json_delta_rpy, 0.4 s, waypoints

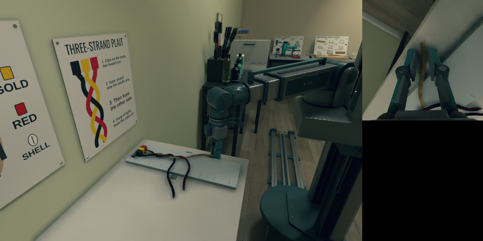R 446 379 797, 0 0 -100, -59 80 0, 18. Base. Camera 314 1060 1271, 34 -83 -43, -93 -37 -2

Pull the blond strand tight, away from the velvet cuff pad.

{"arm": {"position": {"x": -0.1, "y": 0.0, "z": 48.2}, "grip": 0.60}, "base": {"forward": 0.0, "left": -0.3, "turn_left": 0.0}}
